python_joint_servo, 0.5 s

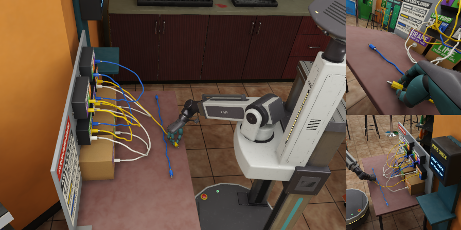R joints 46 58 24 50 -71 -93, 427 -182 766, -4 30 -95, 87 47 12, 10, tips 16 34 122, 24 60 122, 6 59 123, -8 30 72, -16 31 63. Torso joints 707. Base. Camera 470 1074 2095, -1 -75 -66, -100 -4 6
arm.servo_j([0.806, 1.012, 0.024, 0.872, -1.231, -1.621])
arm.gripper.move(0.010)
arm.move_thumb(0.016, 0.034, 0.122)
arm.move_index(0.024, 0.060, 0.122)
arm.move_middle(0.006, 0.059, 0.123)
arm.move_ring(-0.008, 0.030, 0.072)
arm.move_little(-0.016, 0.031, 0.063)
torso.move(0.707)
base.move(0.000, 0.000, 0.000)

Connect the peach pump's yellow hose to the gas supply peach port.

arm.servo_j([0.793, 1.046, 0.022, 0.870, -1.259, -1.599])
arm.gripper.move(0.000)
arm.move_thumb(0.017, 0.047, 0.118)
arm.move_index(0.023, 0.053, 0.121)
arm.move_middle(0.006, 0.052, 0.121)
arm.move_ring(-0.008, 0.028, 0.065)
arm.move_little(-0.016, 0.031, 0.057)
